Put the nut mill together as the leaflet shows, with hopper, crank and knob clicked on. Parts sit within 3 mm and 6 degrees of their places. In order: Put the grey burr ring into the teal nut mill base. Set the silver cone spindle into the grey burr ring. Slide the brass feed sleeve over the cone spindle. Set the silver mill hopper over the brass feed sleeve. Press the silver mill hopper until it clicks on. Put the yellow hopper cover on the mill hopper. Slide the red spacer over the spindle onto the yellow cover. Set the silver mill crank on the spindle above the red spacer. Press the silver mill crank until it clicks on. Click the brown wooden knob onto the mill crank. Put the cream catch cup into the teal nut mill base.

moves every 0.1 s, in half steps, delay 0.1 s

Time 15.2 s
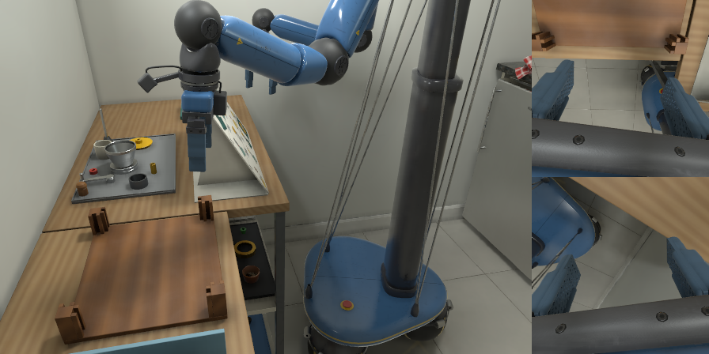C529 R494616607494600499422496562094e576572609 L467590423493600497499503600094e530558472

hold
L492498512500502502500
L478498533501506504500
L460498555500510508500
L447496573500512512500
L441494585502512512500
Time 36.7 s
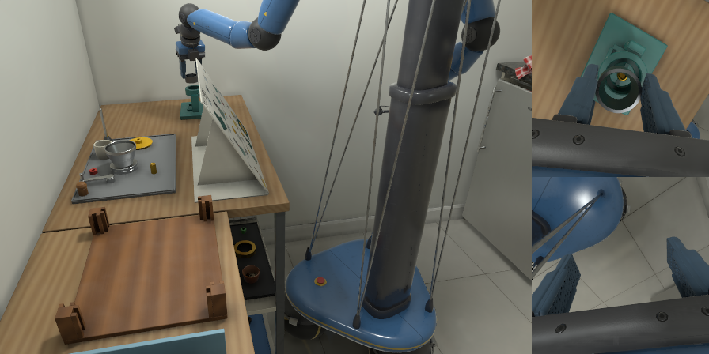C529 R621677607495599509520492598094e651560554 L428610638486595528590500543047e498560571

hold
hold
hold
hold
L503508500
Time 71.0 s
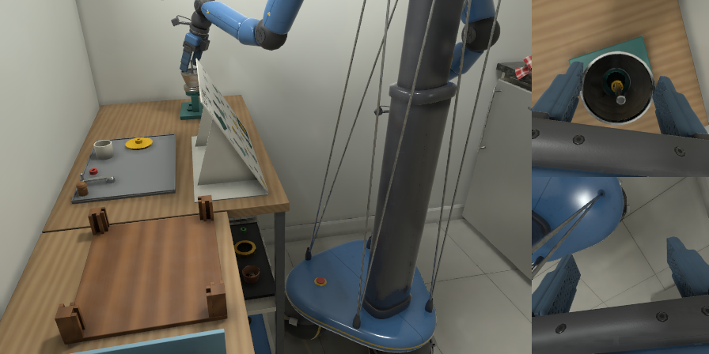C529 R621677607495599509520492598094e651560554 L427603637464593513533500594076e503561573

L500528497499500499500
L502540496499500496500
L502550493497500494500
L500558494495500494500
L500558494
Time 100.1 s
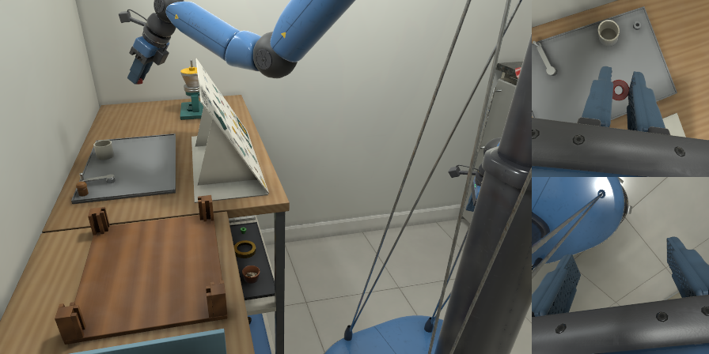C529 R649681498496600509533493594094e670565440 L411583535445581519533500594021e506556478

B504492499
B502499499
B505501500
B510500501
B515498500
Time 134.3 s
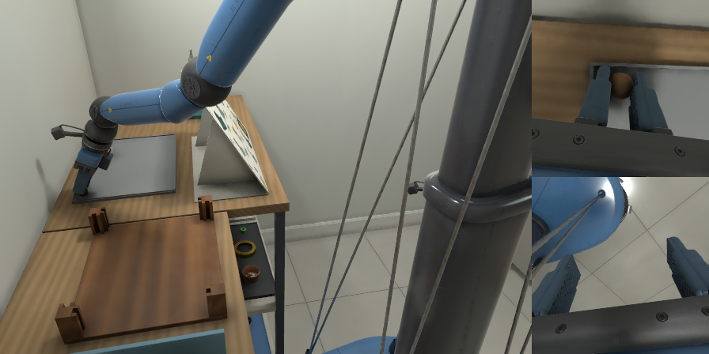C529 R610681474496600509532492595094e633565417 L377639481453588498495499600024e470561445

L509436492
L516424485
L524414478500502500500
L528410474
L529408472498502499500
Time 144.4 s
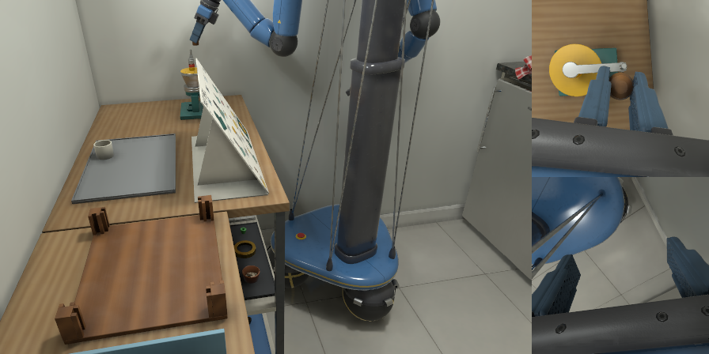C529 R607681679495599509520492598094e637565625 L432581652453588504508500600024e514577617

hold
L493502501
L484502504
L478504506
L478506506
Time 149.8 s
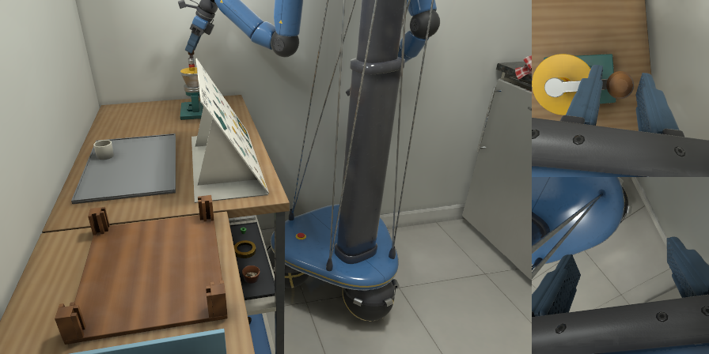C529 R607681679495599509520492598094e637565625 L427589654453588506509498600038e515577616

L499454499501496501500
L497456494501492501500
L489462483501486504536
L479470465498478507500
L468478445500474508500
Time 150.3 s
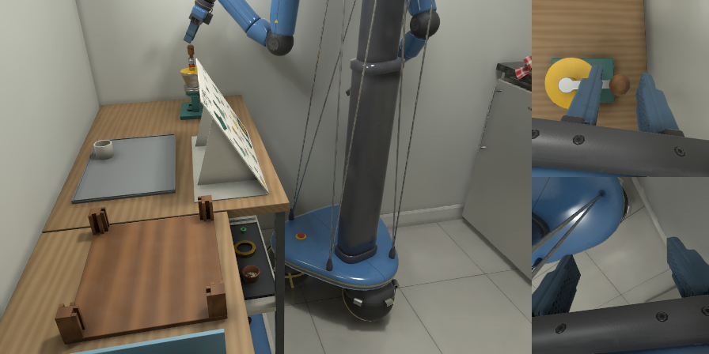C529 R607681679495600509520492598094e637565625 L425579651450587502501498600038e510576619

L457490423498470510500
L450502407498468510500
L452512403498468510500
L455520403495470510500
L455524403495470510500
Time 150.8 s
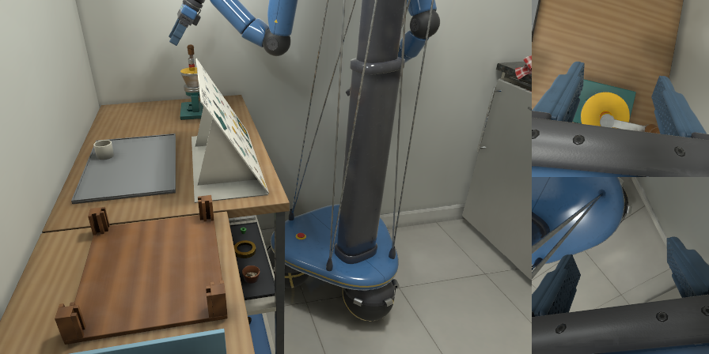C529 R607681679495599509520492598094e637565625 L413579628444582486473498596074e508576617

L457526403495470510500
L457526403494470508500
L457526403494470508500
L456524402494470508500
L457524403494472508500
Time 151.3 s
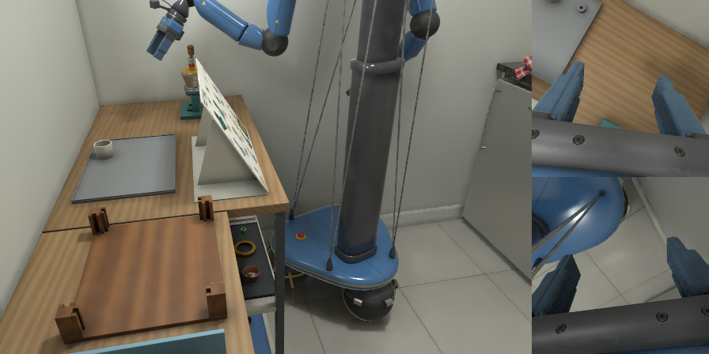C529 R607681679495599509520492598094e637565625 L401586602445577467447499585074e504575615

L457524403494472508500
L457526403493470507500
L457526403493470507500
L460526403493472507500
L460526403493472507500
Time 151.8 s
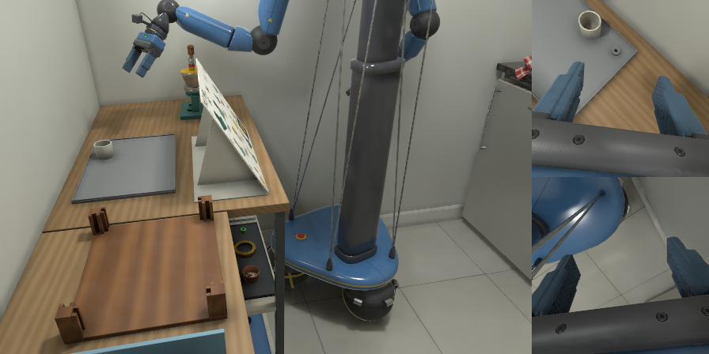C529 R607681679495599509520492598094e637565625 L388593572453570446424499565074e493573611

L460526403491472505500
L460526403493470504500
L462524408493472504500
L463522412493474504500
L468520424493476504500
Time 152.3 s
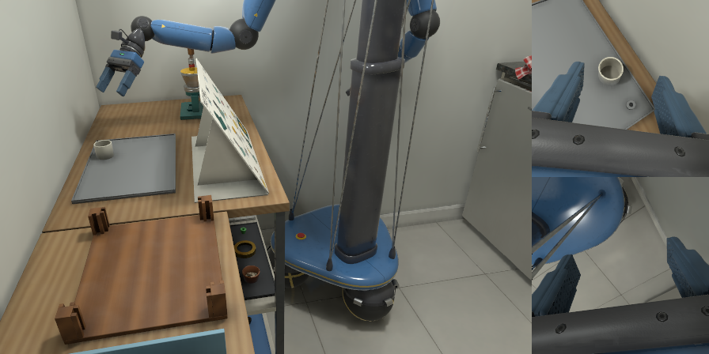C529 R607681679495599509520492598094e637565625 L378600546467564431410500543074e475564604

L474516442494482503500
L483510464496488501500
hold
hold
hold
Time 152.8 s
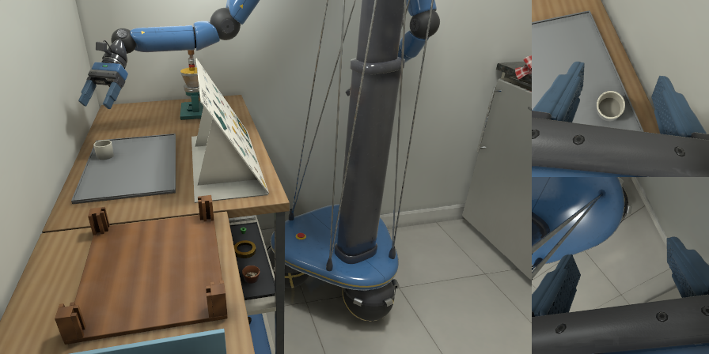C529 R607681679495599509520492598094e637565625 L374603537474562426406500533074e467558600

hold
hold
L497502500
hold
hold
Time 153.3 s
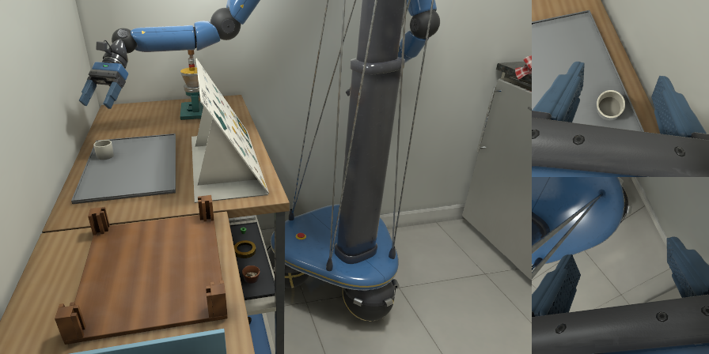C529 R607681679495599509520492598094e637565625 L374603537473562426406500533074e467558600

hold
L501500501
R500508500e500508500 L501508501e501510501
R500524500e500524500 L500522500e500524500
R500538500e500538500 L500538500e500538500
R500548500e498544504 L500548500e500542500
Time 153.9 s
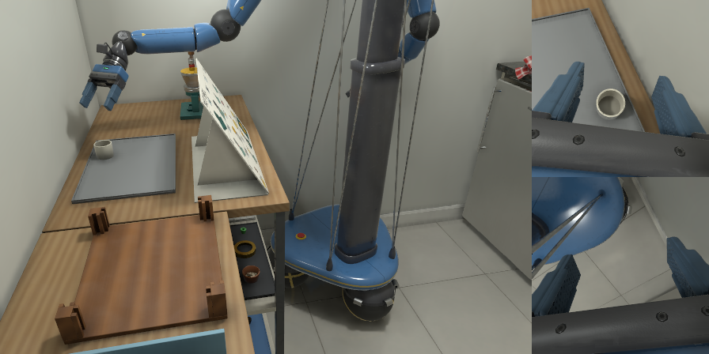C529 R607686679495599509520492598094e637570625 L374608537473562426406500534074e467563600

R500550500e497544506 L500550500e500540500
R500546500e498542504 L500544500e499538499
R500538500e500540500 L500538500e500540500
R500536500e500540497 L500536500e500542500
R500540500e499542499 L500540500e500542500
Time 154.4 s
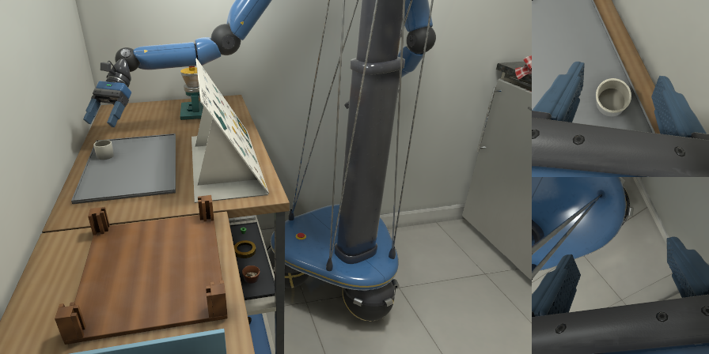C529 R607698679495600509520492598094e636581626 L374620538473562426406500534074e467574600

R500538500e501540499 L500538500e500542500
R500528500e505536493 L500528500e503542500
R500514500e505522493 L500514500e503528500
hold
hold
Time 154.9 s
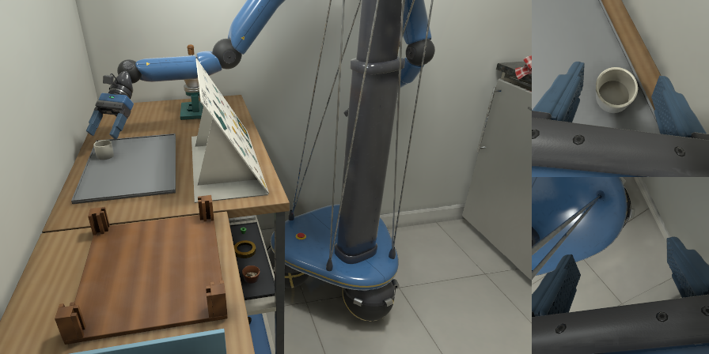C529 R607704679495600509520492598094e637589625 L374627537473562426406500534074e467582600

hold
hold
L500518500
L500536500
L501546499
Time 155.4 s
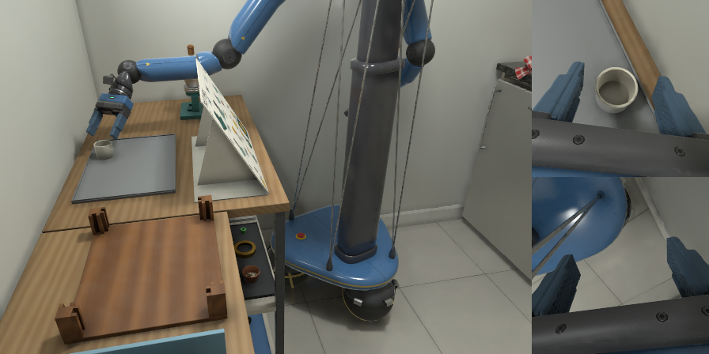C529 R607705679495599509520492598094e637589625 L374629537474562426406500533074e466582600

L500548500
L500542500
L500528500
L500514500
hold
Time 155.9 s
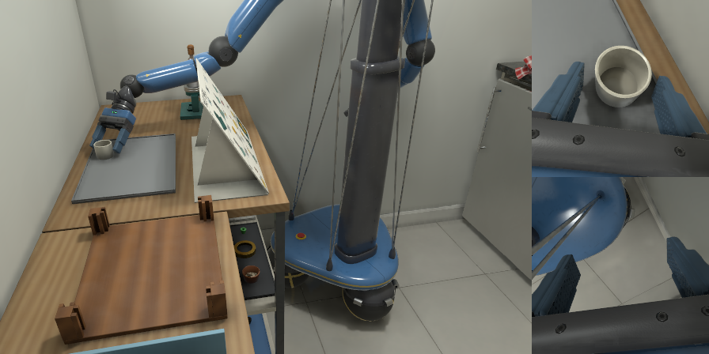C529 R607705679495599509520492598094e637589625 L374640537473561426406500533074e463579599

hold
L501500501500500500460
L500500500500500500460
L500500500500500500460
L500498500500500500460
L500500500500500500460
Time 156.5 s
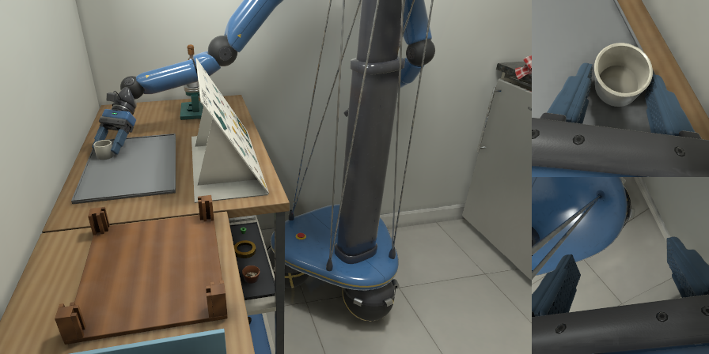C529 R607705679495599509520492598094e637589625 L374640537473561426406500533051e464580599

L500500500500500500490
L500500500500500500490
L500500500500500500490
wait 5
L500478500500502500500
L503456503
L512450510500506500500
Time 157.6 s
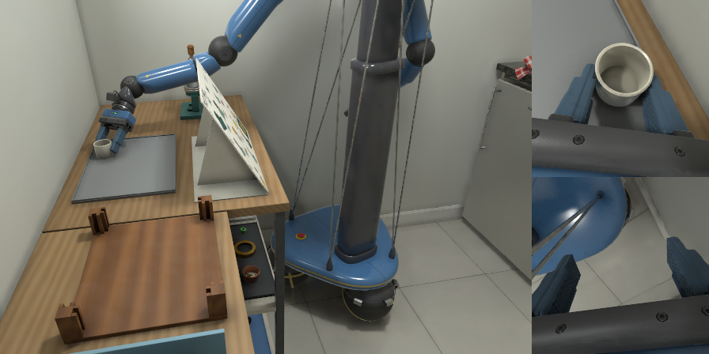C529 R607705679495600509520492598094e637589625 L374637537473562426406500534051e466581600

L526454525499512499500
L543456544499514499500
L558458558499514499500
L569462567499514499500
L572466570500514497500
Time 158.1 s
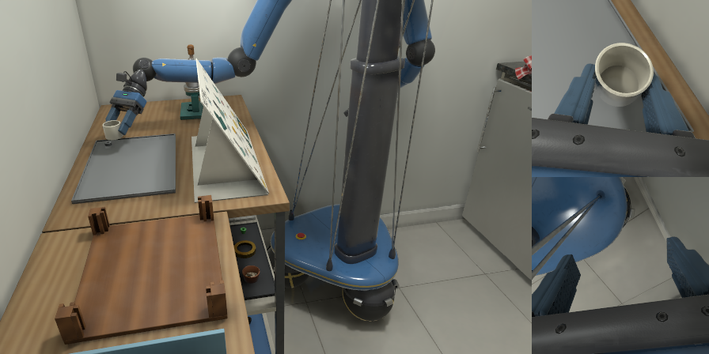C529 R607705679495600509520492598094e637589625 L387624550464562430411501546051e486594607

L573468568500514497500
L575468567499512499500
L573466568499510499500
L572466570499508496500
L569466572500506494500
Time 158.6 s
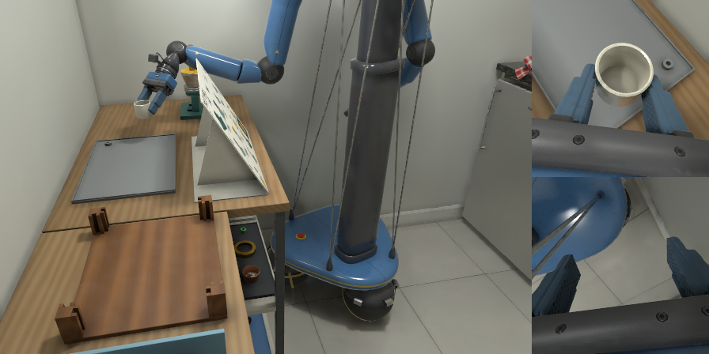C529 R607705679495599509520492598094e637589625 L405615567458562434417503555051e508600613

L567466577
L567470577499500496500
L567474577500500494500
L569478578500500494500
L570484577500500494500
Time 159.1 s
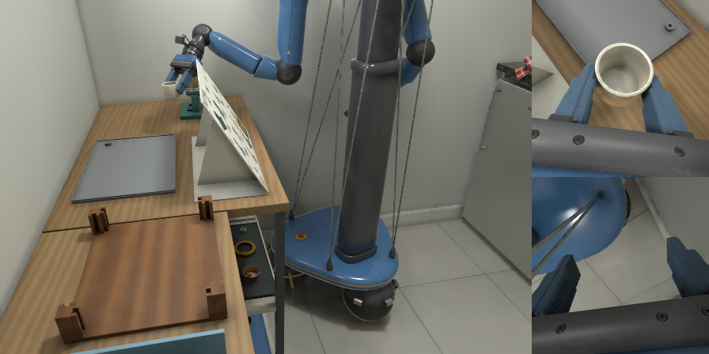C529 R607705679495600509520492598094e637589625 L424607589459564435419506558051e522601613

L576494574502500493500
L578506573502502493500
L575518573502506496500
L569532572501510499500
L558546575501514499500
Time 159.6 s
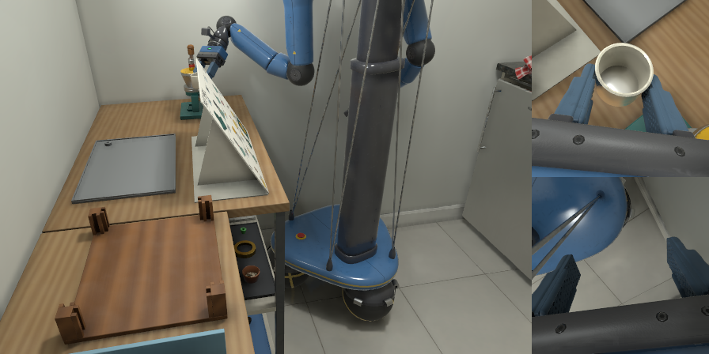C529 R607705679495600509520492598094e637589625 L445608609459567437421510561051e532600605

L542558578503520500500
L525570580504526504500
L511574580504530507500
L498574575502534509500
L489568567502536509500
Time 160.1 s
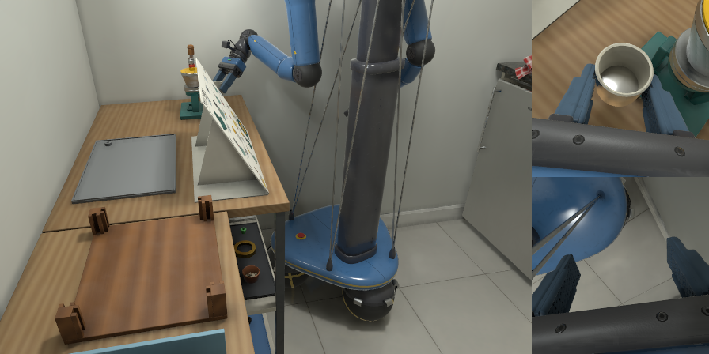C529 R607705679495599509520492598094e637589625 L453625630444566450437506578051e533598596

L479554551504534510500
L476538536504530510500
L475522517504522507500
L474510502501514504500
L472504493500508503500
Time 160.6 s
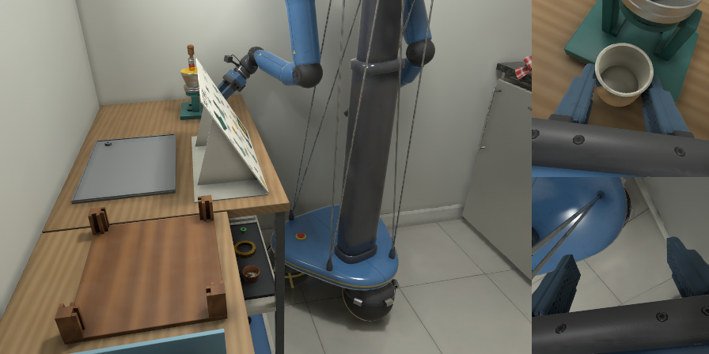C529 R607705679495599509520492598094e637589625 L447636639428562468460500592051e535597592

L472502490
L473506492
L479510492
L487506495
hold
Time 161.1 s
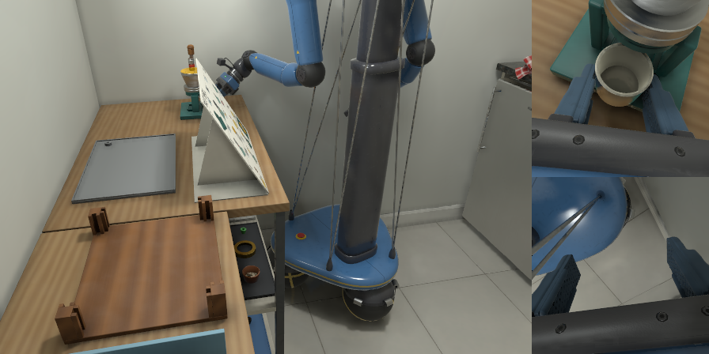C529 R607705679495600509520492598094e637589625 L441637637427561469461500592051e536597595

hold
hold
L500502500500500500510
L500502500500500500507
hold
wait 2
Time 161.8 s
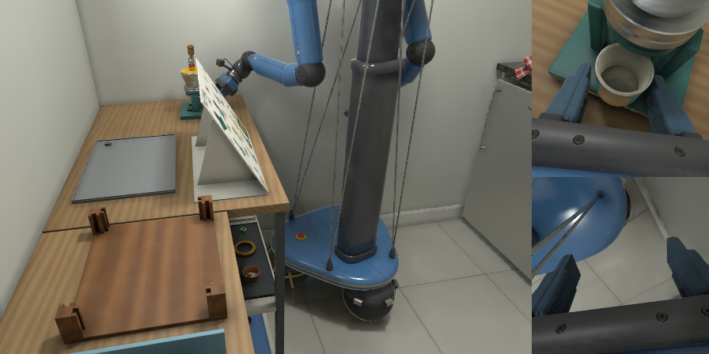C529 R607705679495599509520492598094e637589625 L441637637427561469461500592058e536598595

hold
L510498505
L526498511
L538498514
L537498517
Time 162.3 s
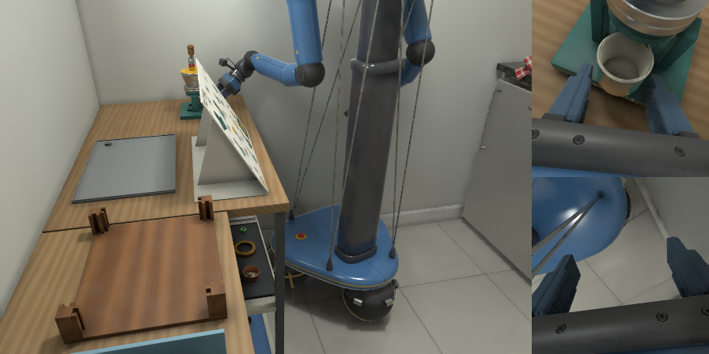C529 R607705679495599509520492598094e637589625 L446637639427561469461500592058e536597593

L528498513
hold
L501500501
L500500500501500499468
L500500500
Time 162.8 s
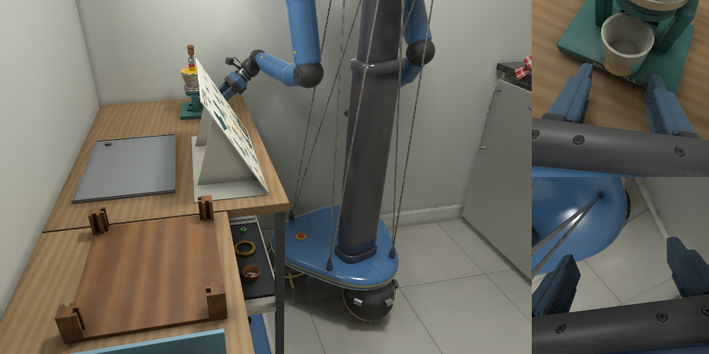C529 R607705679495599509520492598094e637589625 L449637641427561470461500592058e534597591

hold
hold
hold
hold
L497500500
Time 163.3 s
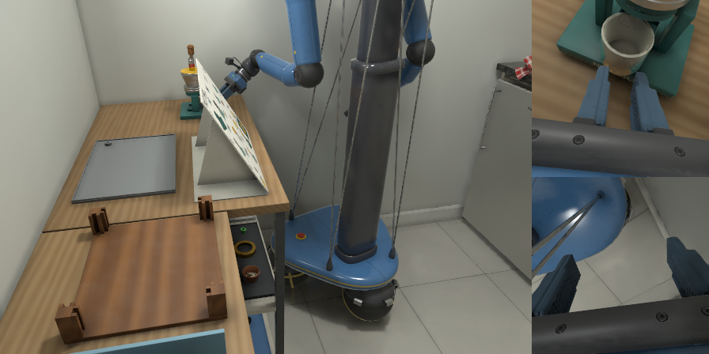C529 R607705679495599509520492598094e637589625 L449637641427562470461500592026e534597591

L490502498
L482504495
L475504493
L472500496
L472500496
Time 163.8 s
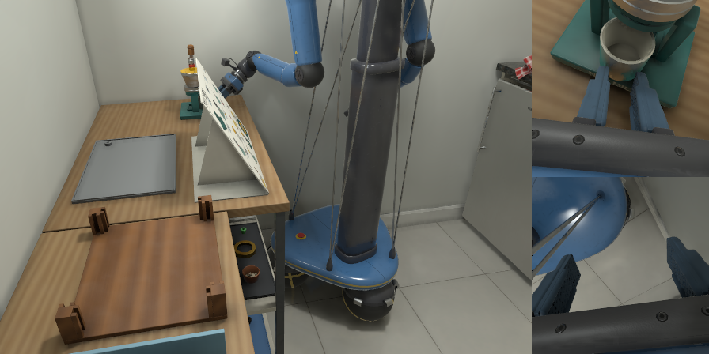C529 R607705679495599509520492598094e637589625 L444638640427562470461500592026e535598594

L472500496
L473500497
L476500498
L485500498
hold
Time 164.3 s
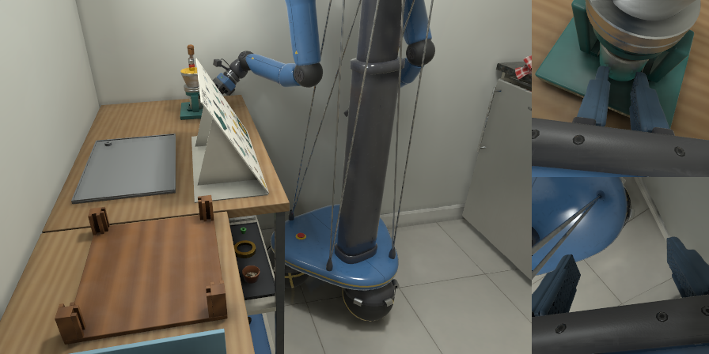C529 R607705679495599509520492598094e637589625 L437638639427562470461500592026e535598598

hold
L501498499
L503498500
L517498504
L532496508
L535486511
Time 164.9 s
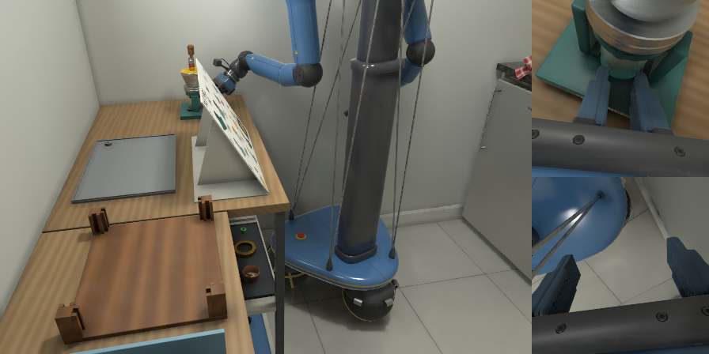C529 R607705679495600509520492598094e637589625 L441637640427562470461500592026e535598596

L529474514500500500540
L533460518500500500540
L543454520500500500540
L542460519500500500540
L532470514499500499540
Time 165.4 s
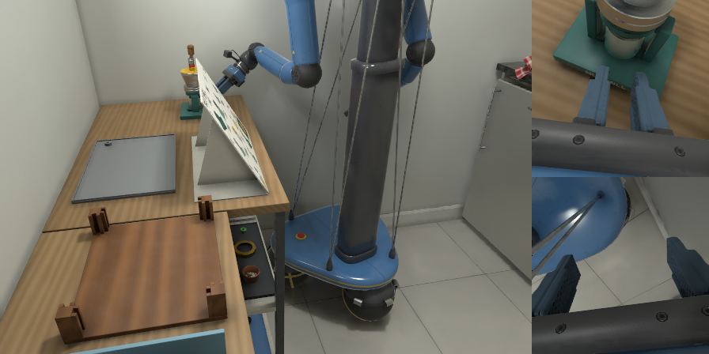C529 R607705679495600509520492598094e637589625 L451627645427561470462499592040e532597592

L517484506499498499540
L506494503500498500540
L500500500500500500500
hold
hold
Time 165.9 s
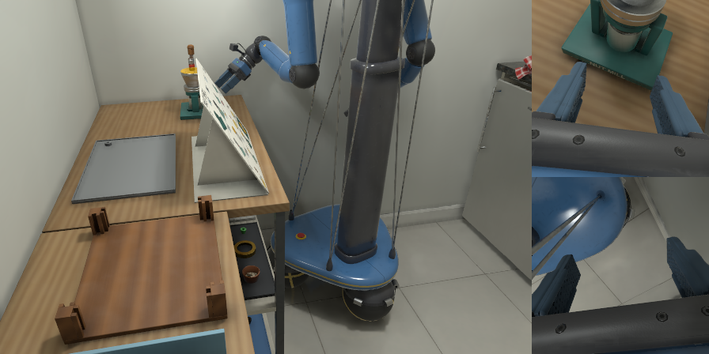C529 R607705679495599509520492598094e637589625 L453625645427562469461500592084e531598592

hold
hold
hold
hold
hold
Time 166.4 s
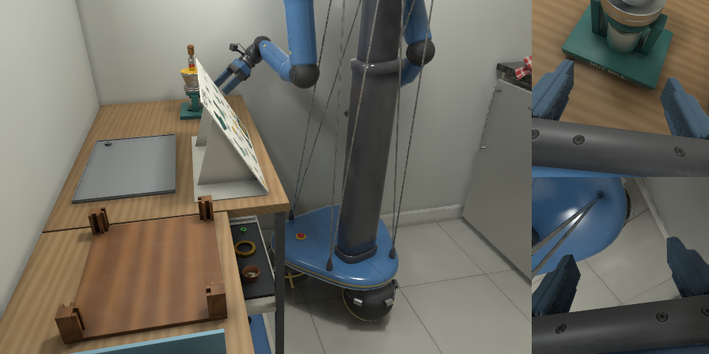C529 R607705679495599509520492598094e637589625 L453625645427562469461500592094e531598592

hold
hold
hold
hold
hold
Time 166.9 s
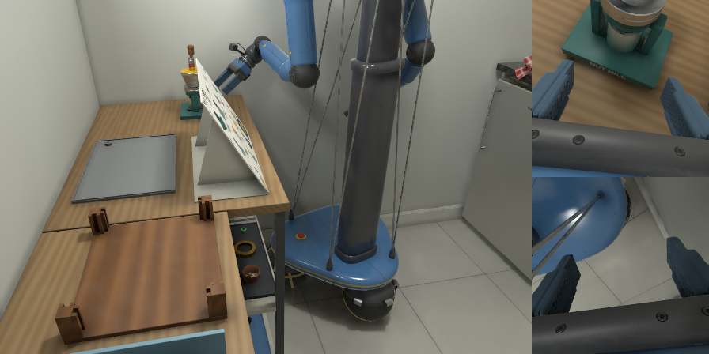C529 R607705679495599509520492598094e637589625 L453625645427562469461500592094e531598592

done
